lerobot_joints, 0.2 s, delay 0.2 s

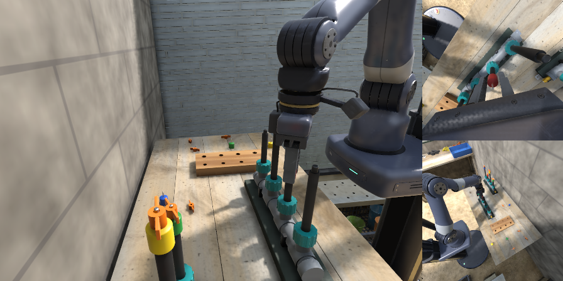R joints -34 34 82 0 63 66, 449 265 167, 1 0 -100, 52 85 0, 30. Torso joints 514. Base. Camera 628 636 401, -7 -92 -39, -99 10 -4
{"j1.pos": -34.3, "j2.pos": 34.3, "j3.pos": 82.0, "j4.pos": -0.3, "j5.pos": 63.3, "j6.pos": 65.8, "grip.pos": 27, "t1.pos": 513.7, "forward.pos": 0.0, "left.pos": 0.0, "turn_left.pos": 0.0}

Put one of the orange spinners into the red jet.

{"j1.pos": -34.2, "j2.pos": 34.0, "j3.pos": 81.6, "j4.pos": -0.3, "j5.pos": 64.2, "j6.pos": 65.8, "grip.pos": 33, "t1.pos": 513.8, "forward.pos": 0.0, "left.pos": 0.0, "turn_left.pos": 0.0}
